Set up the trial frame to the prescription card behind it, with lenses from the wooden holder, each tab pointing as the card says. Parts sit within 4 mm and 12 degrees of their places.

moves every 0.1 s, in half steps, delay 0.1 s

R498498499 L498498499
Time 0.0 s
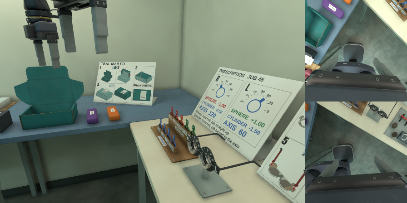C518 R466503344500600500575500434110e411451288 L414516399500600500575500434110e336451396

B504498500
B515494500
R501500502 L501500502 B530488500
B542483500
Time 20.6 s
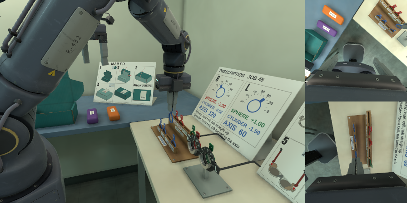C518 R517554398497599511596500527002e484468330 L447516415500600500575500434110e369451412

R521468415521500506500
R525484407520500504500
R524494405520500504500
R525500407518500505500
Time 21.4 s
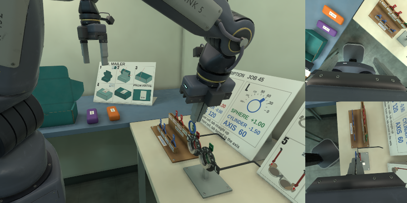C518 R530548356488590541596500527002e471462303 L447516415500600500575500434110e369451413

R520516421513498502500
R513526440509500503500
R507530467
R501520489502500499500
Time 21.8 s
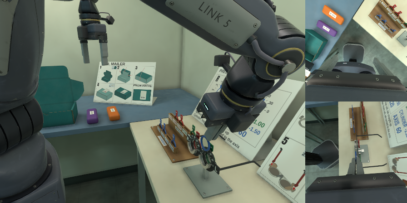C518 R534554343486587548596500527002e474466299 L447516415500600500575500434110e369451413

R497508497
hold
hold
hold
R498510501
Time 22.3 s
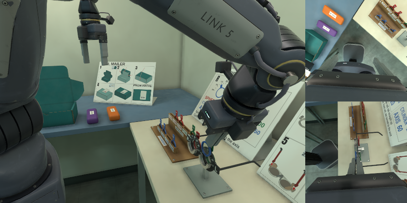C518 R533555342486586548596500527002e474467298 L447516415500600500575500434110e369451413

R496520501
R496524501
R498524501
R498520501
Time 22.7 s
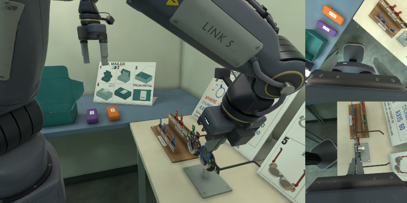C518 R533559343486586548596500528002e476468298 L447516415500600500575500434110e369451413

R496516499
R498510499
R498508499
hold
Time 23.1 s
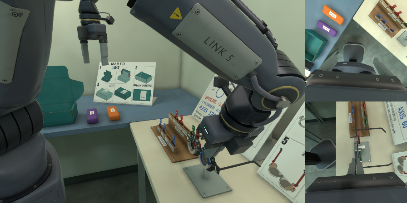C518 R533563343486586548596500528002e477470297 L447516415500600500575500434110e369451413

hold
R498500499498500501510
R498500499498500501507
hold
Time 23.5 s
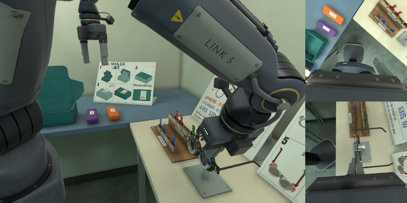C518 R533563343486586549596500528002e478470297 L447516415500600500575500434110e369451413

hold
hold
hold
R498496499
